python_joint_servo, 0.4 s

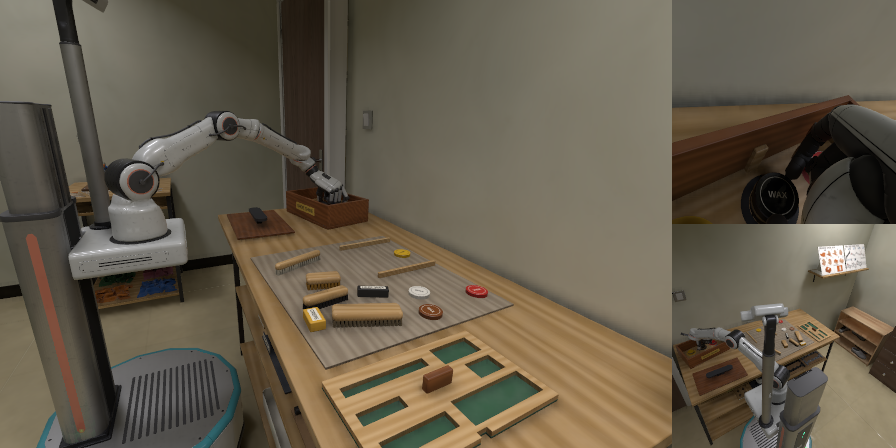R joints -27 58 56 -59 60 82, 843 274 37, 14 13 -98, 72 -70 1, 27, tips 23 33 155, 23 99 157, 9 64 89, -14 61 80, -31 59 73. Torso joints 478. Base. Camera 197 -1178 440, 40 87 -29, 91 -41 1
arm.servo_j([-0.463, 1.013, 0.977, -1.022, 1.040, 1.427])
arm.gripper.move(0.027)
arm.move_thumb(0.023, 0.033, 0.155)
arm.move_index(0.023, 0.099, 0.157)
arm.move_middle(0.009, 0.064, 0.089)
arm.move_ring(-0.014, 0.061, 0.080)
arm.move_little(-0.031, 0.059, 0.073)
torso.move(0.478)
base.move(0.000, 0.000, 0.000)

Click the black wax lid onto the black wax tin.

arm.servo_j([-0.463, 1.051, 0.972, -1.032, 1.014, 1.463])
arm.gripper.move(0.013)
arm.move_thumb(0.025, 0.052, 0.149)
arm.move_index(0.026, 0.080, 0.149)
arm.move_ring(-0.014, 0.062, 0.079)
